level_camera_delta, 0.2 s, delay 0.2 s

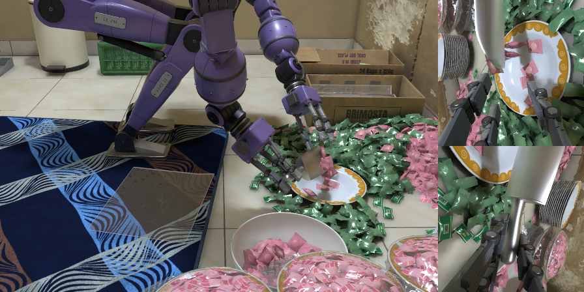R 182 606 978, 71 61 -36, 52 -80 -31, 19. L 291 611 1193, 29 63 -72, -68 67 30, 50. Camera 745, 0 47 88, 100 0 0

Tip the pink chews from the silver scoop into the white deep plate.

R500501513516514528481 L492477523504510488500
